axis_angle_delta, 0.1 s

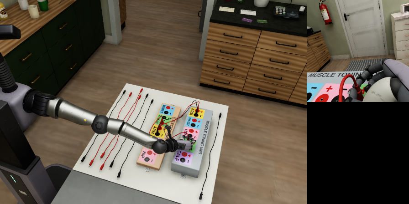R 277 -824 101, 89 -7 -46, -8 -100 0, 0, tips 17 29 90, 17 43 90, 6 37 57, -8 34 51. Base. Camera -590 -945 1185, 67 25 -69, 35 -94 1

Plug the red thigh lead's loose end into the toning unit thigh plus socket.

position: 0.0 0.0 -0.3; rotation: -0.52 0.85 -0.07 0.3; thumb: -0.3 0.2 -0.1; index: -0.1 -0.1 0.0; middle: 0.0 0.0 0.1; ring: 0.0 0.0 0.0
